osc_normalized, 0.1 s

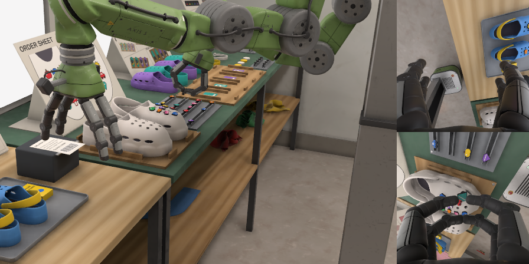R 458 -87 122, 32 21 -92, -91 -20 -36, 10, tips 18 -13 131, 18 13 131, -18 6 128, -18 -7 128. L 414 594 227, 0 0 -100, 97 -26 0, 126, tips 18 74 147, 18 -74 147, -18 -74 147, -18 74 147. Base. Camera -87 1448 626, 28 -89 -36, -95 -32 4

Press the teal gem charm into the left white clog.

[-0.040, 0.101, -0.011, 0.015, -0.020, 0.075, 1.00, 0.000, 0.000, 0.000, 0.000, 0.000, 0.000, 0.000, 0.000, 0.000, 0.000, 0.000, 0.000, 0.000, 0.000, 0.000, 0.000, 0.000, 0.000, -1.00, 0.000, 0.000, 0.000, 0.000, 0.000, 0.000, 0.000, 0.000, 0.000, 0.000, 0.000, 0.000, 0.000, 0.000, 0.000]
